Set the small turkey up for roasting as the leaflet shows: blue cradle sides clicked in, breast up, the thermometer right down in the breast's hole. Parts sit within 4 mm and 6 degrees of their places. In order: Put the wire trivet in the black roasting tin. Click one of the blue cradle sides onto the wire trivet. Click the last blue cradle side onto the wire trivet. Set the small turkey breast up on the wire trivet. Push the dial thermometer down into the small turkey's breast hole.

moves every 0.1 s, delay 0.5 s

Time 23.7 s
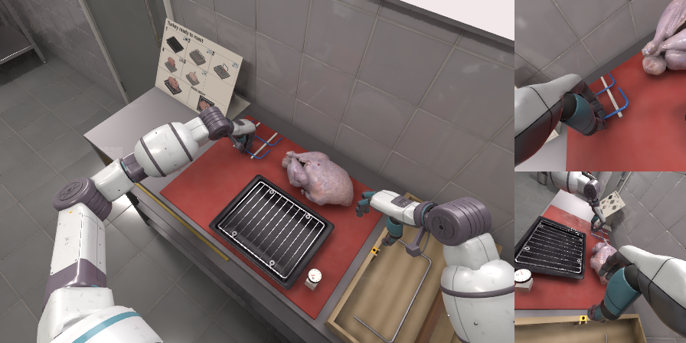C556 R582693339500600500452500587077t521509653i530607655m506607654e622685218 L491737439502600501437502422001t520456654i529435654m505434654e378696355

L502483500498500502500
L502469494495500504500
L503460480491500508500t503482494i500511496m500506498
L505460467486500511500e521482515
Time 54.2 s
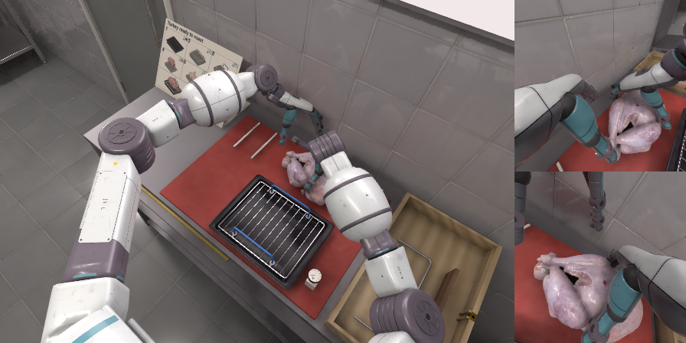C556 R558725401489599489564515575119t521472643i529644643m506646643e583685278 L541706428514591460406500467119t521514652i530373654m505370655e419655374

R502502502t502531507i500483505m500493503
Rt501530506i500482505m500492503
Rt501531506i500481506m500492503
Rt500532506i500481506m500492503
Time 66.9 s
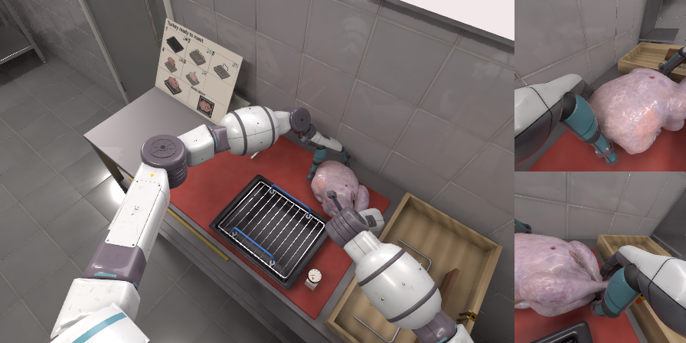C556 R583732357495597525597499523055t520521653i530600655m506592653e615688236 L568734408511590457403501477119t521516651i529373654m505379655e439670373

Lm500505500
Lm500505500
Lm500505500
Lm500505500
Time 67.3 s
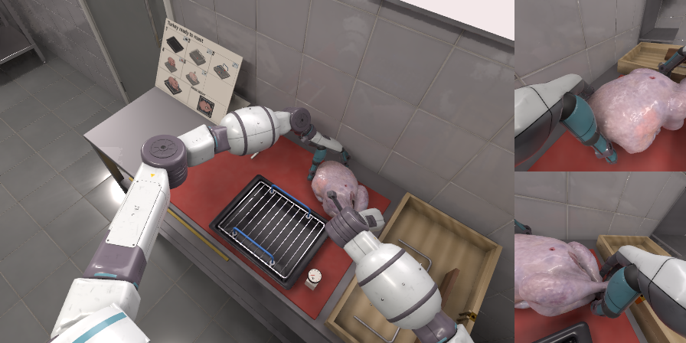C556 R583732357496597525597498523054t520521653i530599655m506591653e615688236 L568734408511590457403501477114t521514652i529373654m506386655e439670373

Lm500505500
Lm500505500
Lm500505500
Lm500505500
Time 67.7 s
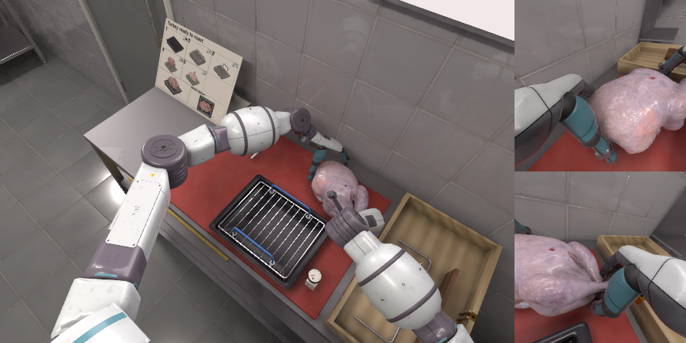C556 R583732357496597525597498523054t520521653i530599655m506591653e615688236 L568734408511590457403501477111t521514652i529373654m506392655e439670373

Rt506532492m500496499 Lm500505500
Lm500505500
Lm500505500
Lm500505500
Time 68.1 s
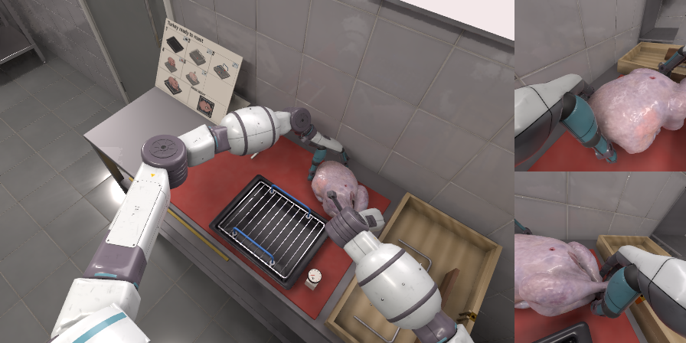C556 R583732357496597525597498523054t520521653i530599655m506591653e615688236 L568734408511590457403501477107t521514652i529373654m506398655e439670373

Lm500505500
Lm500506500
Lt500488503i501503501m500502499
Lt500475505i501511503m500505498
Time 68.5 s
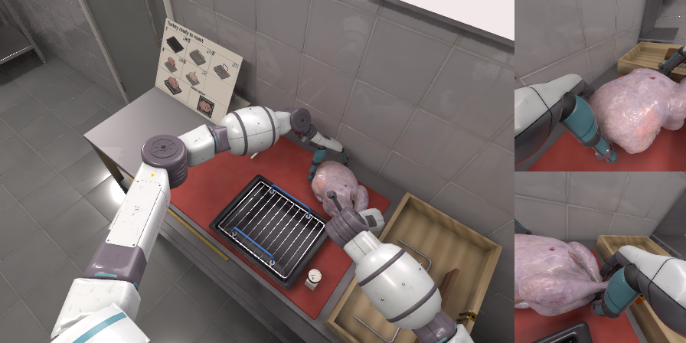C556 R583732357496597525597498523054t520521653i530599655m506591653e615688236 L568734408511590457403501477104t521514652i529373654m506404655e439670373

Lt501464504i500519504m501509496
Lt502465503i500522504m501512496
Li500521503m501513496
Lt504475501
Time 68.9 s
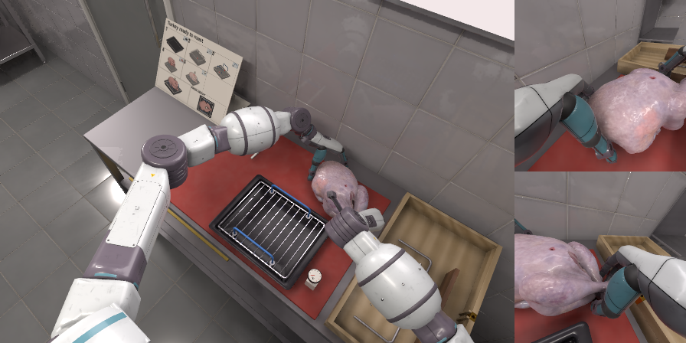C556 R583732357496597525597498523053t520521653i530599655m506591653e615688236 L568734408511590458403501477100t521512652i529374655m506409655e439670373

Lt505476501m500513497
Rt507531493
R500498501 L502498496
R500496502 L502496495
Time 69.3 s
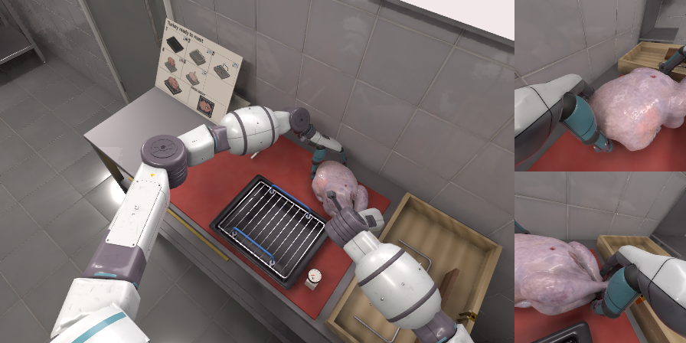C556 R583732357496597525597498523053t519522653i530599655m506591653e615688236 L568734409511590457403501477080t519497655i528382657m506411654e439670373

R499491503 L502490493
R499483503 L502483493501500500500e497487502
R498471503501499501500 L501471492e494481502
R497460502501498500500t506531493i501476496 L499459492501499499500t502475500i502513502m501508497e491477503
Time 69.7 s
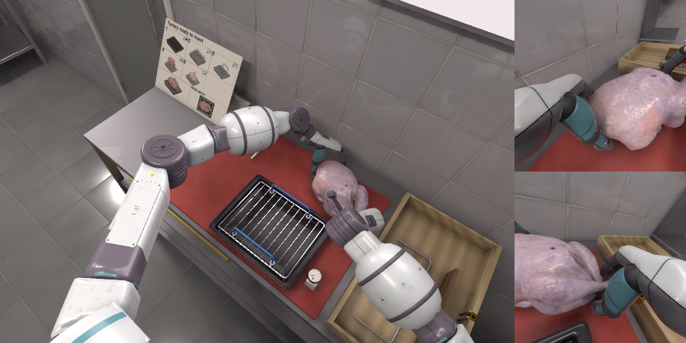C556 R583732357496597525597499523052t519522653i529599655m506591653e615688236 L568735409511590457403501477075t520494655i528385657m505412654e439670373

R495455501501496500500 L495453490500498500500
R495452501501495501500e505478502 L492452490500497500500
R492454499501492501500e506477499 L486454487501495499500
R487460496501489501500e506481496 L475460482501492499500
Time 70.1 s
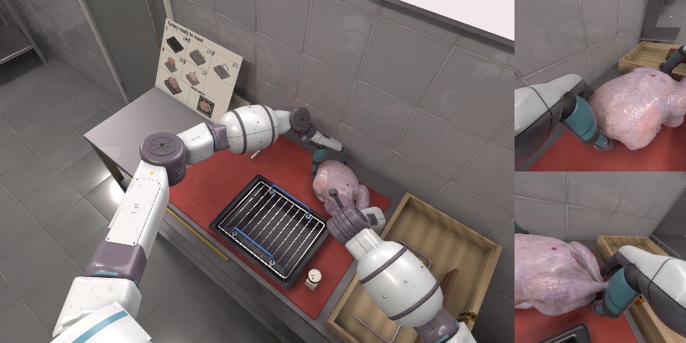C556 R584728357495597524597499523053t517523653i529600655m505591653e615686237 L568731409511590458403500476075t520494655i527385657m505412654e437667373

R479469493501486501500e505486494 L462468475500489499500
R471475490501483501500 L450475470500486500500
R465483488501482501500 L445482466501485500500
R463489487501483501500 L445487464501486499500e431484482
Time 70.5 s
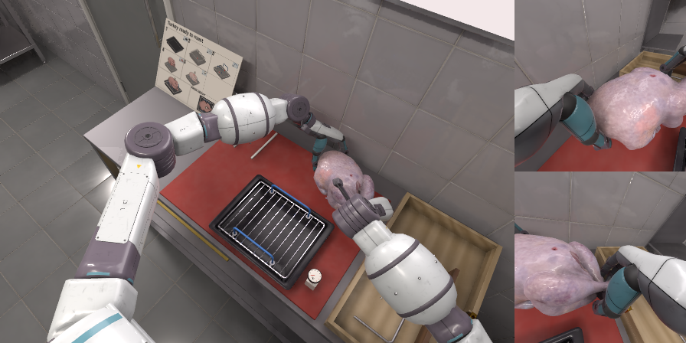C556 R582712356494597524596499528052t517523652i529600655m505592653e617678237 L564715407514590459405500469074t518491655i527383657m505411655e428657374

R462492488501484501500 L446491465500488499500e436488479
R461493488501484501500 L448493465500488500500e439494476
R460495488501484501500 L448494464500488500500e441501473
R459494488501485501500 L449492464501489500500e442505470
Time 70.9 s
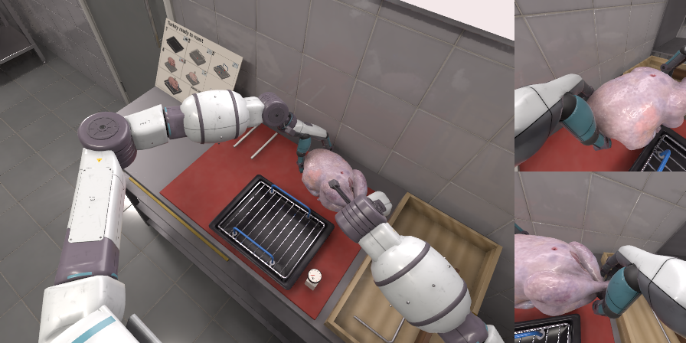C556 R573705352489597522588499547052t517523653i529600655m505592653e620674233 L544707398521590463414500449074t517491655i527383657m505411655e400648371

R459496487500486502500 L451496465500490500500e450508470
R461499488500488502500 L457498468500492500500
R465503490500490501500 L465503473500494501500
R470508491500493501500 L473508478501497501500
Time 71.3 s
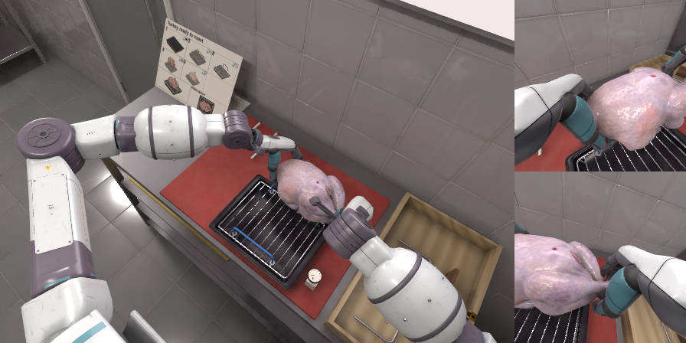C556 R559704347485597520577498564052t517523652i529600655m505592653e620675232 L521707386529590468426500433074t517491655i527383657m505411655e373646361

R476510493500495501500e497506505 L481510483501499500500
R483512495e498506502 L490511488
R489508498501497501500e498505501 L497508491500501500500
R493506500 L501505494
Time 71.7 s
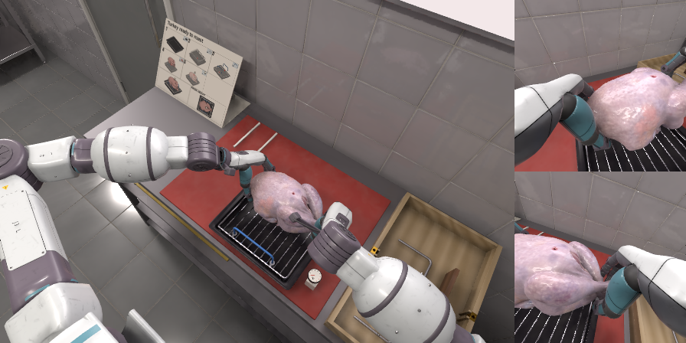C556 R544706341482597518567499575052t516523652i529600655m505592653e619678234 L502708375534590472436500423074t516491655i527383657m505411655e353651348

R495501501 L503500495
hold
hold
R494493500
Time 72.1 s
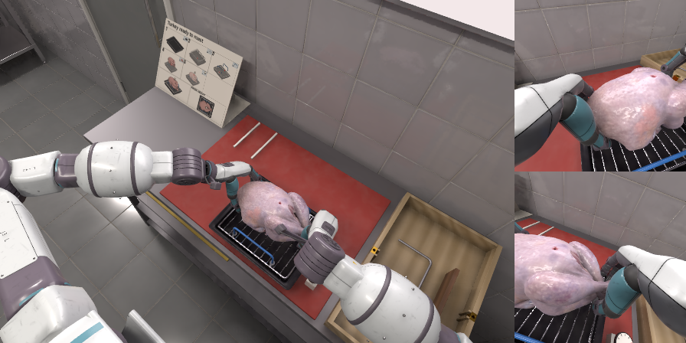C556 R539713339482597517565498576052t516523652i529600655m505592653e618681234 L495715371534590473438500421074t516491655i527383657m505411654e347653343

hold
L504494496
hold
R494495501 L504495496
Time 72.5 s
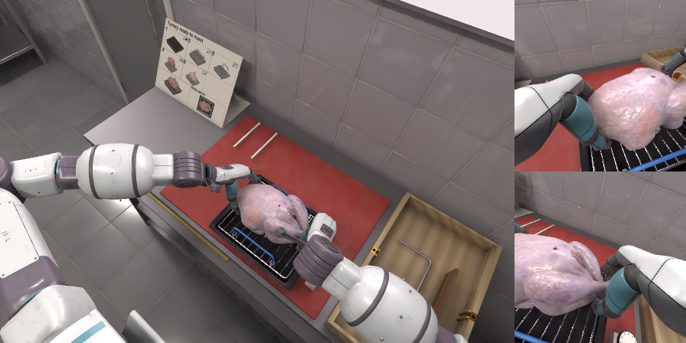C556 R539715339482597517564499576052t516523652i529600655m505592653e618682234 L495717371534590473439499421074t517491655i527383657m505411654e347654342

R493496501 L503497497501502500500
R491499501501499501500 L502500498501503500500
R490502500501500501500 L501503498501504499500
R490504500500500500500 L501505498501504499500
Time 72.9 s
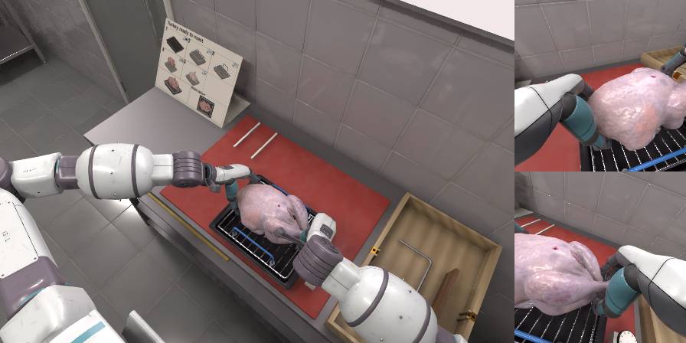C556 R538715339482597517565499576052t516523652i529600655m505592653e617682234 L495717371534590473438499421074t516491655i527383657m505411654e347654343

R491505501 L502505498
R493504501 L503504497
R494503500 L504503496
R495500500501498501500 L504500495
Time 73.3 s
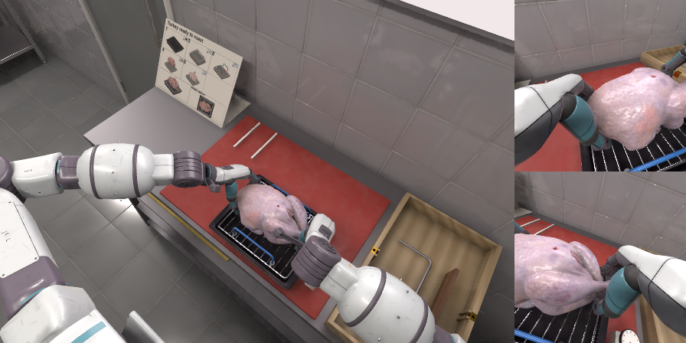C556 R537717339482597517566499575052t516523652i528600655m505592653e617684235 L495719372534590472437500423074t517491655i527383657m505411654e347654342

R495498501 L504497495
Rt503516498i501488499m500497500 L504498496t503489501i501507502m501505499
R495498501t500499500i500499500m500499500 Lt500501500i500501500m500501500
R497498501i500501500m500501500e501497501 L503498497i500501500m500499500
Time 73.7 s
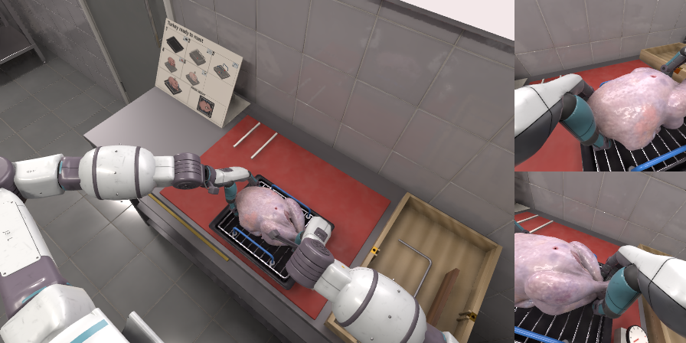C556 R536721339483597517567499575052t517523653i528600655m505592653e616686236 L494724372534590471436500423074t516491655i527383657m505411654e347655343

R500499500e503496498 L500498499t500499500i500501500
R502499499500499501500t501500500 L498498500
Ri501500500m500501500 L499498500t501498501i501501501
Rt501497500i500503500m500505500 Lt501502501i501499500m500497499
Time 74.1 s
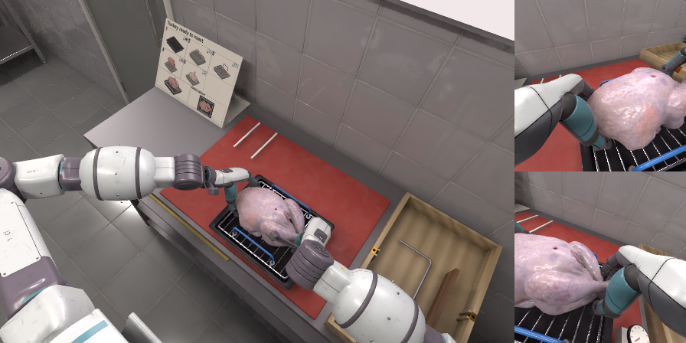C556 R536721339483597518567498575054t516523653i528601655m505592653e616687235 L494723372534590472436500423076t516493655i527382656m505411655e347655343

Rt503490500i501508500m501511501 Lt503511499i503496499m501489499
Rt505487500i501510500m501511501 Lt506516497i504493498m501480499
Rt504493501i501506500m501507501 Lt507518496i504491498m501480500
Rt502498500i501500499 Lt504510497i503492497m500484500
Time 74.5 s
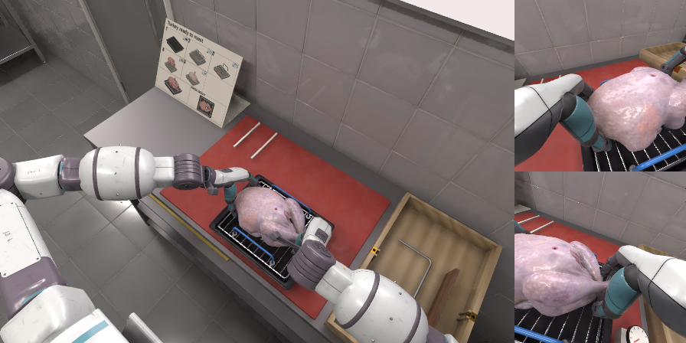C556 R537721339482597518566499575058t516520653i528603655m505593653e616686235 L494723372533590472435500424080t516495654i526380656m505409655e347655343

Ri500497500 Lt501503499i500497499m500489500
Ri500496500 Li499500500m500490500
Rt500501500i500497500 Lt499499501m500490500
Ri500497500 Lm500492501
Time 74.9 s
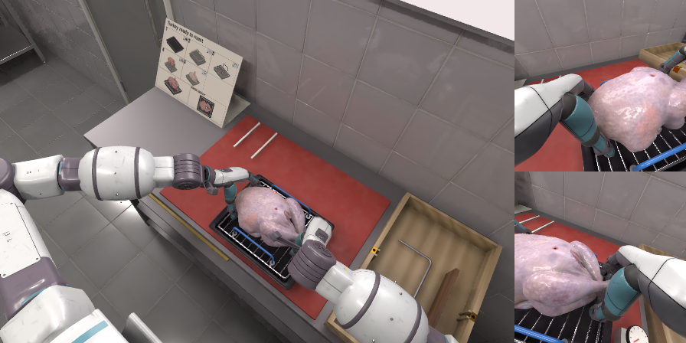C556 R537721339482597518566499575079t520509653i529613655m506605654e616686235 L494723372533590472435500424109t521511652i530372654m505391654e347655343

Ri500497500 Lm500495500
Lt500498501
hold
hold
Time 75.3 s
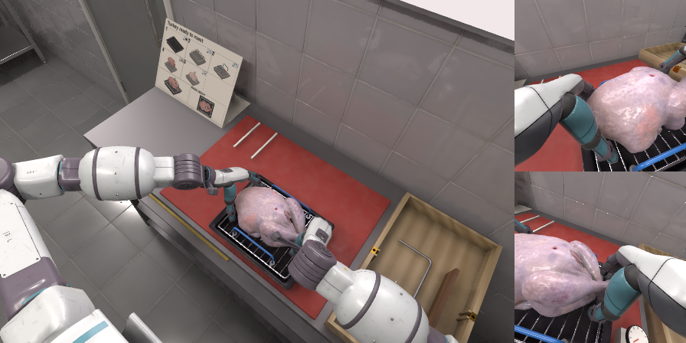C556 R537721339482597517566499575076t521510653i530608655m506605655e616686235 L494723372533590472435501424119t522514651i530369653m505376654e347655343

hold
hold
R501497499 L499497501t500499500m501501500
R502493498 L498493502
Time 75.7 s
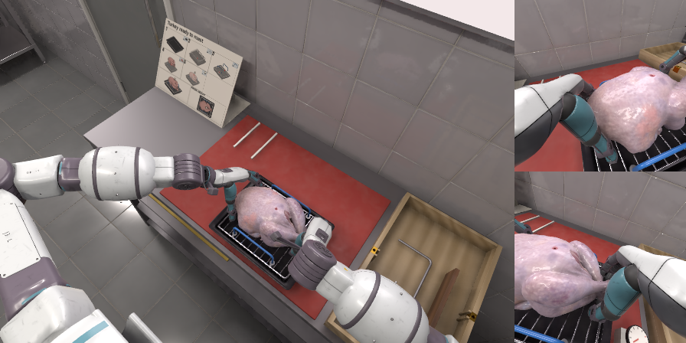C556 R537721339482597517566499575075t521511653i530606655m506605655e616686235 L494723372533590472435501424119t521513652i530370653m505372654e347655343

R503486497 L495487504i500501500m500501500
R504480496 L492480506i500502501
R507473494 L489472509i500502501
R509469491499501499500t500502500i500498500m500498500e508478495 L486466511i500502501
R513470484497502497500t500505500i500495500m500495500 L479465512
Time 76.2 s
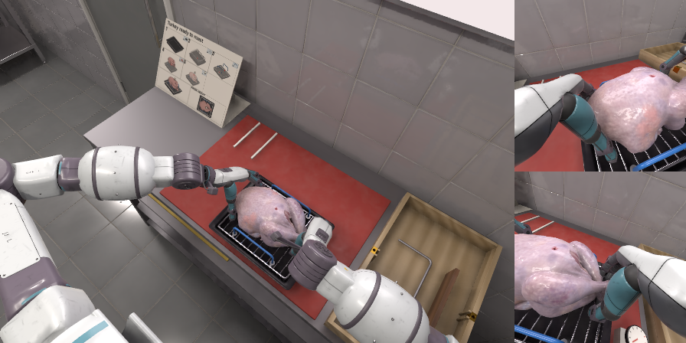C556 R537720338482597518566499575074t521511653i530606655m506605655e617685234 L493722373534590472435501424119t521512652i530370653m506372654e346655342

R514474477495503495500t500505500i500495500 L472468513
R509484468493505492500t500505500i500495500m500495500 L466474514
R502493463491507490500t500504500i500495500m500495500e501471508 L465480513
R497504465491507491500t500504500e500461511 L471487509
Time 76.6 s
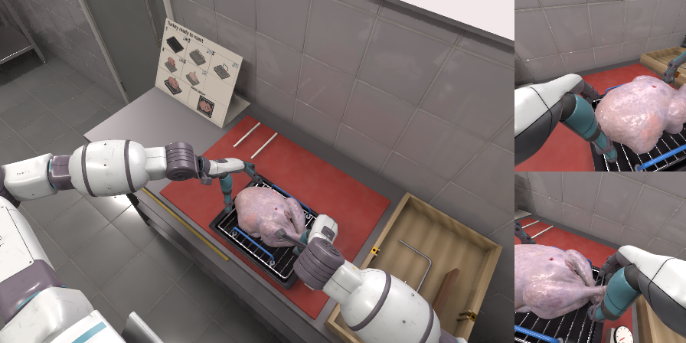C556 R540709336482597517566499575074t521511653i530605655m506605655e619679233 L489711376534590472435501424119t521511652i530372654m506372654e342655338

R497509472492506492500t501507500i500495500e500458510 L481491507
R499511480494504495500t501500500i500499500e499469507 L492497503
R500508488496502497500t500502500i500497500m500498500e498480505 L499499501
R500506494t500499500i500501500m499500500e499492503
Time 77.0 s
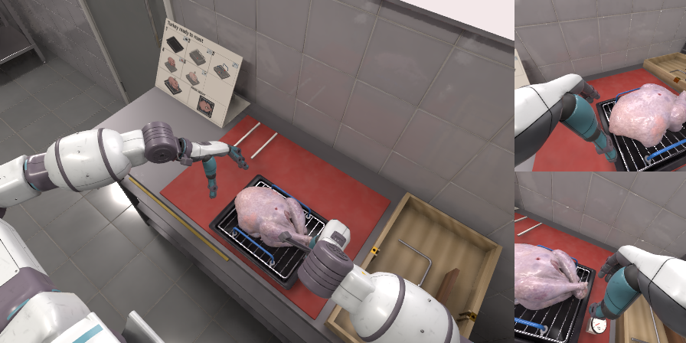C556 R544702323492599510571498570061t521517653i530599655m506599655e621669232 L476700382534590472435501424118t521512652i530373654m506373654e335656330

R500501498
R499500499499500500500t500499500m500501500
hold
hold
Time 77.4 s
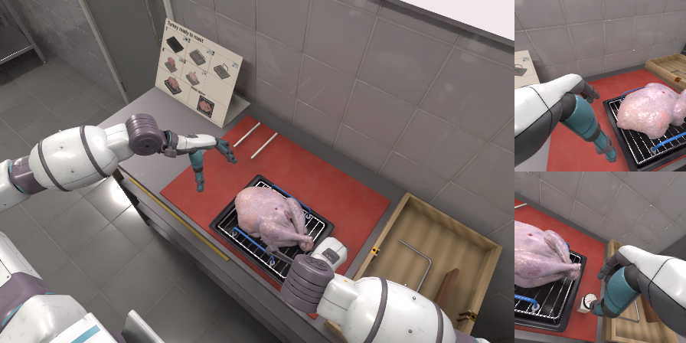C556 R543706313501600503575498566055t522520653i530595655m506596655e621657234 L470697383533590472435501424118t521512652i530373654m506373654e332657327

hold
R500507501e499492501
R500514501e499487501
R500521500499500500500e498496502
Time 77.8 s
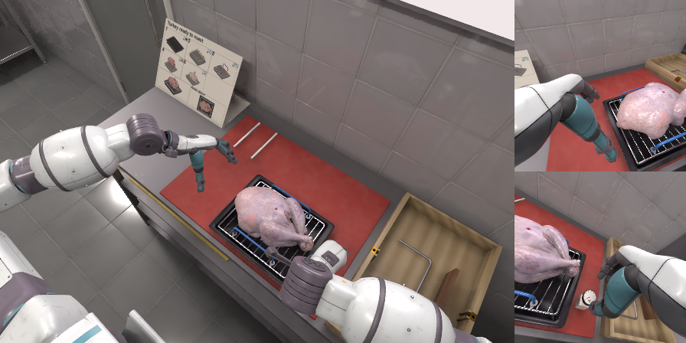C556 R543706313501600502575498566056t522520653i530596655m506596655e621656235 L470697383533590472435501424118t521512652i530373654m506372654e332657327

R500525500e498509502 Le500503499
R500523500
R501518500t500502500i500498500m500498500
R501511500i500499500m500499500
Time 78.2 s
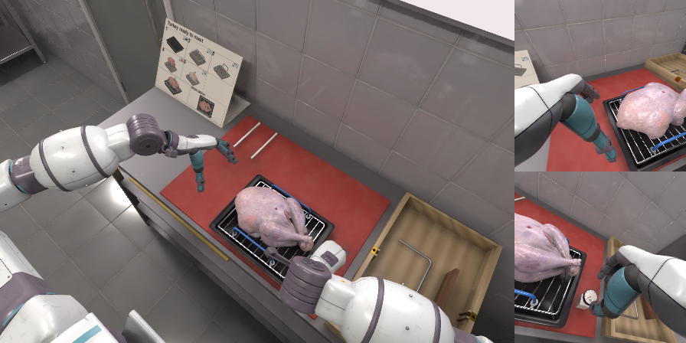C556 R543709313501600502575498566056t522520653i530596655m506596655e621653235 L471697383533590472435501424118t521512652i530373654m506372654e332657327

R500507500t500508499i500495499m500497499
Rt500502500i500498500m500498500
Rt500505500i500496500m500497500
Rt500498501i500501501m500499501
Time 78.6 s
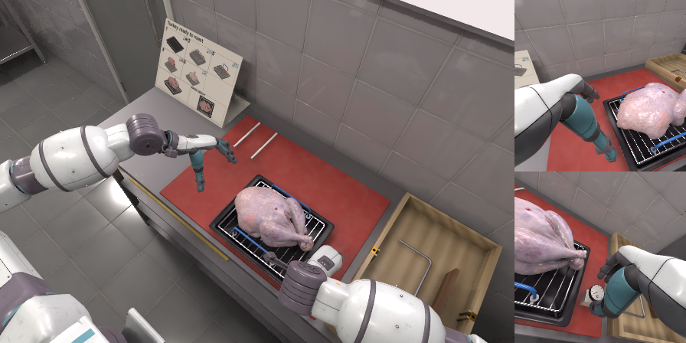C556 R543718313501600500575499566056t522520653i530596655m506596655e620657235 L471697384533590472435500424118t521511652i530373654m506373654e332658327

Rt500501500i500498500m500498500
Rt500503500i500495500m500495500
Rt500505500m500494500
Ri500495500m500495500
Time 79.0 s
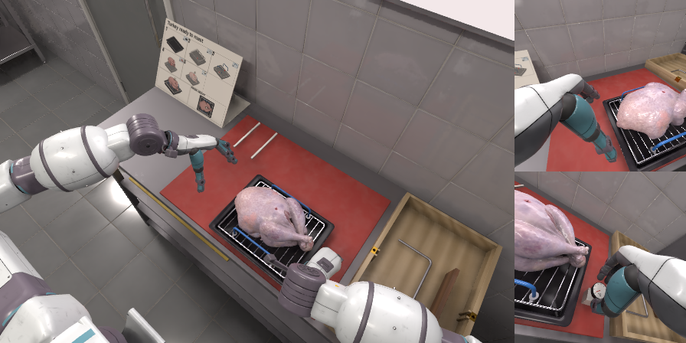C556 R543720313501600501575499566048t522525653i530592654m506593654e620659235 L470697383533590472435500424118t521511652i530373654m506372654e332658327

Rt500504500i500495500m500495500
Rt500504500i500495500m500494500
Rt500499500i501500500m500495500
Ri500501500m500494500
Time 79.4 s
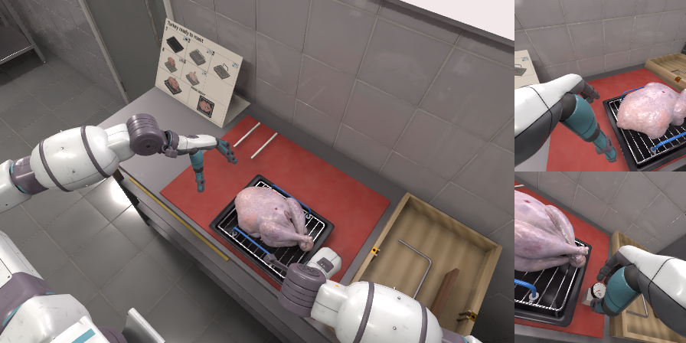C556 R543720313501600501575499566040t522527653i529588655m506588655e620659235 L471697383533590472435500424118t521511652i530373654m506372654e332658327

Rm500498500
Rt500508499i500494499m500499499
Rt501514497i500491498m500499498
Rt500510498i500494499m500499499
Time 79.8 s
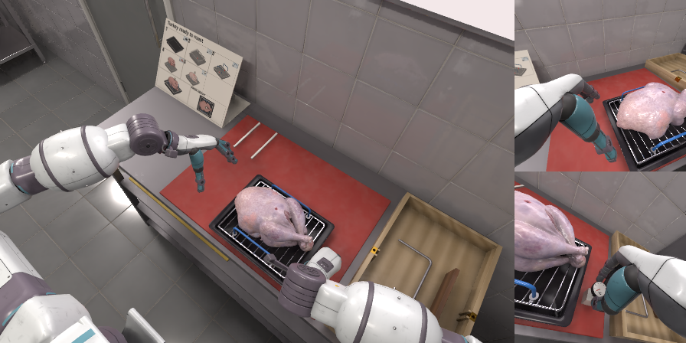C556 R543720313501600501575499566034t522529653i530585655m506582655e620658235 L471697383533590472435500424118t521511652i530373654m506373654e332658327

Rt501510498i500493498m500497499
Rt501511498i500492498m500496499
Rt501512498i500491498
Rt501513498
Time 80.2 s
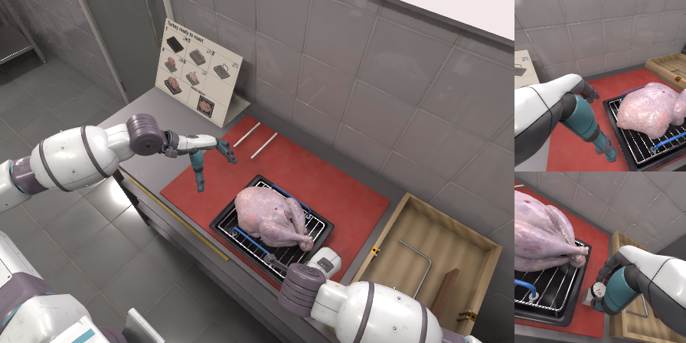C556 R543720313501600501575499566032t522530653i530584655m506581654e620658235 L471697383533590472435500424118t521511652i530373654m506372654e332658327

Rt501513497i499491498
R500498500t501514497i499490498
R500496500m500496499
R500490500
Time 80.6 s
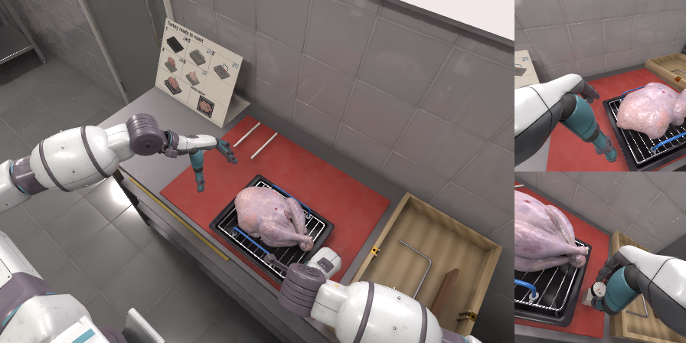C556 R543720313501600501575499566031t521531653i530584655m506581654e620659235 L471697383533590472435500424118t521511652i530373654m506373654e332658327

R500483500t501514497i500489497
R499474501500499499500t501515497e501482501
R498467502501497499500e500476500
R495460505502492499500i499489497m501495498e500474497
R493456508503485499500t502516496e503475490
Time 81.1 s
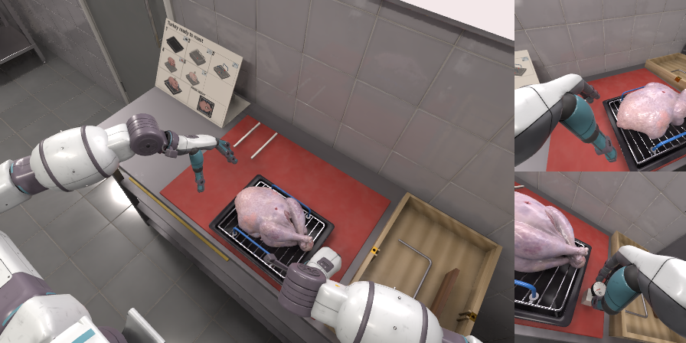C556 R543719313501600501575499566031t522531653i530584655m505581654e621658235 L471697383533590472435500424118t521511652i530373654m506372654e332658327

R491456510504479498500e504477486 L500500500
R489457512505476498500t502518496i499488497e505479483
R489462513505475498500
R488470514506475498500
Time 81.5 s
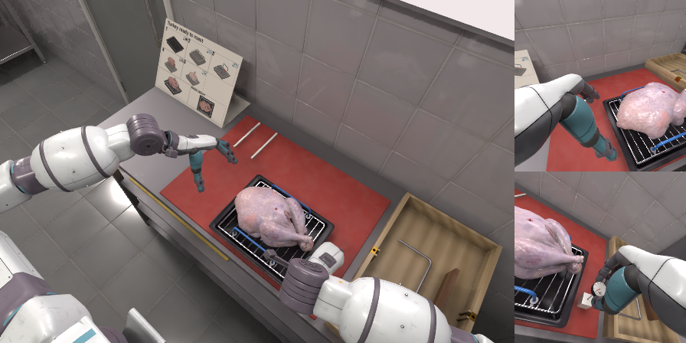C556 R543707314502600502573497568031t521531653i531583655m505580654e621649235 L471697383533590472435500424118t521511652i530373654m506372654e332658327

R488478514506474499500
R489484514506474499500e506503482
R489486515506475499500
R489486515506475499500
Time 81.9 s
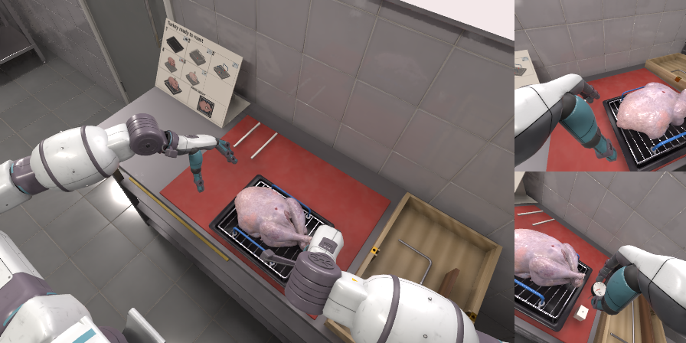C556 R538688318504600508549491587031t522531653i530584655m506580654e622640229 L471697383533590472435501424118t521511652i530373654m506372654e332658327

R488489515506474499500
R488490517506474499500
R487494518506474499500e502509498
R486499520506474499500e500508503
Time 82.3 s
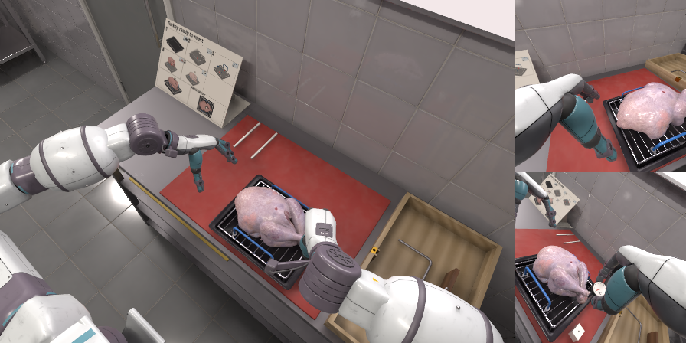C556 R533679325503598517514483598031t522531653i530584655m506580654e624639223 L471697384533590472435501424118t521511652i530373654m506373654e332658327

R486503520506475499500e499511507
R485505521506476499500e497511512
R486509519505479499500e496513515
R489510516504484500500e496511513
